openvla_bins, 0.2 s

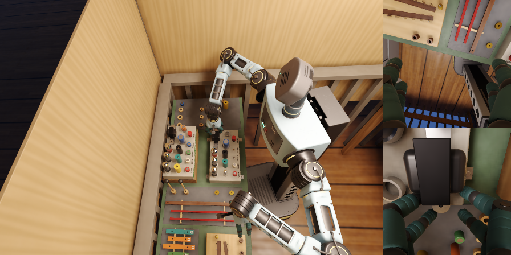R 138 18 1478, 12 51 85, -99 2 12, 31, tips 18 -25 131, 19 23 131, -19 23 131, -19 -23 131. L 195 366 995, 12 51 85, -19 -83 53, 112, tips 19 66 131, 19 -66 131, -19 -66 131, -19 66 131. Base. Camera 2176, -12 -51 -85

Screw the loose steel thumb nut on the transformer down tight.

128 117 134 125 116 106 75 128 128 128 128 128 128 128 128 128 128 128 128 128 128 128 128 128 128 255 128 128 128 128 128 128 128 128 128 128 128 128 128 128 128
